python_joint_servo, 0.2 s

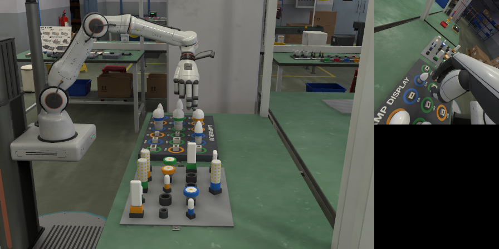R joints -18 26 80 -68 105 80, 651 54 183, 0 1 -100, 2 -100 -1, 25, tips 22 45 175, 33 91 177, 9 92 177, -14 57 91, -30 56 82. Torso joints 418. Base. Camera 678 -1632 662, -3 95 -32, 100 3 1
arm.servo_j([-0.313, 0.455, 1.398, -1.183, 1.831, 1.396])
arm.gripper.move(0.025)
arm.move_thumb(0.022, 0.045, 0.175)
arm.move_index(0.033, 0.091, 0.177)
arm.move_middle(0.009, 0.092, 0.177)
arm.move_ring(-0.014, 0.057, 0.091)
arm.move_little(-0.030, 0.056, 0.082)
torso.move(0.418)
base.move(0.000, 0.000, 0.000)

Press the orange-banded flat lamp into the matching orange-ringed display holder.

arm.servo_j([-0.234, 0.381, 1.510, -1.168, 1.738, 1.400])
arm.gripper.move(0.024)
arm.move_thumb(0.021, 0.044, 0.175)
arm.move_index(0.033, 0.092, 0.177)
arm.move_middle(0.009, 0.092, 0.176)
arm.move_ring(-0.014, 0.057, 0.092)
arm.move_little(-0.030, 0.056, 0.084)
